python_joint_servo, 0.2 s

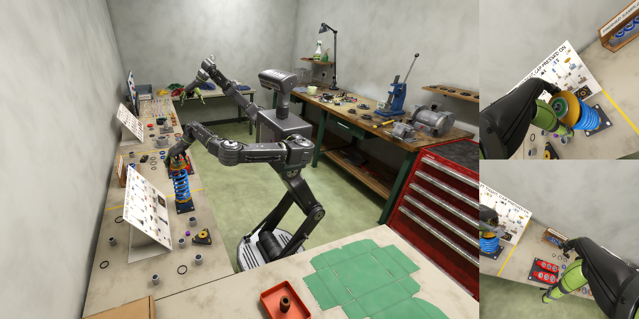R joints 143 69 -96 106 -88 102 -135, 401 -360 523, 0 0 -100, 98 -20 0, 96, tips 15 -13 123, 24 106 124, 6 106 125, -10 41 66, -22 39 60. L joints 96 -4 -90 72 59 -83 77, 550 -123 286, 0 1 -100, -100 2 0, 82, tips 15 2 126, 23 -95 127, 6 -94 125, -10 -43 56, -22 -42 51. Torso joints 462. Base. Camera 607 951 929, -30 -80 -51, -94 35 0
right.servo_j([2.499, 1.211, -1.681, 1.854, -1.529, 1.775, -2.349])
right.gripper.move(0.096)
right.move_thumb(0.015, -0.013, 0.123)
right.move_index(0.024, 0.106, 0.124)
right.move_middle(0.006, 0.106, 0.125)
right.move_ring(-0.010, 0.041, 0.066)
right.move_little(-0.022, 0.039, 0.060)
left.servo_j([1.669, -0.078, -1.562, 1.253, 1.028, -1.447, 1.346])
left.gripper.move(0.082)
left.move_thumb(0.015, 0.002, 0.126)
left.move_index(0.023, -0.095, 0.127)
left.move_middle(0.006, -0.094, 0.125)
left.move_ring(-0.010, -0.043, 0.056)
left.move_little(-0.022, -0.042, 0.051)
torso.move(0.462)
base.move(0.000, 0.000, 0.000)

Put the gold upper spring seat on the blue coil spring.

right.move_little(-0.021, 0.039, 0.060)
left.servo_j([1.659, -0.080, -1.567, 1.250, 1.019, -1.440, 1.349])
left.gripper.move(0.067)
left.move_thumb(0.016, -0.035, 0.126)
left.move_index(0.023, -0.081, 0.130)
left.move_middle(0.006, -0.071, 0.122)
left.move_little(-0.021, -0.041, 0.052)
